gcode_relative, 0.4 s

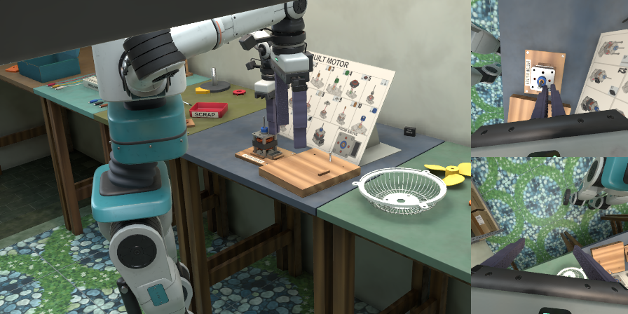R 331 -386 319, 0 0 -100, 0 100 0, 128. L 424 213 92, 0 0 -100, 70 71 0, 8. Base. Camera 46 -1541 771, 13 91 -39, 98 -17 -6

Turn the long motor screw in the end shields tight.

T2 G91 G1 X0.0 Y0.0 Z0.0 A0.0 B0.0 C-0.7 S22.7
